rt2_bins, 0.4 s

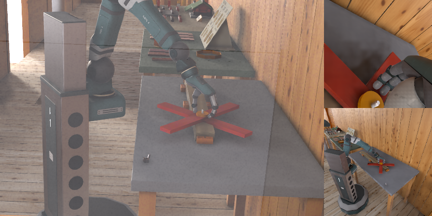R 280 -450 884, 0 0 -100, 41 -91 0, 54, tips 15 11 125, 21 81 126, 4 81 125. Base. Camera -757 -1937 1509, 47 82 -32, 87 -49 5

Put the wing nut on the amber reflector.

0 128 129 161 128 128 128 113 128 128 128 128 128 128 128 128 128 128 128 128
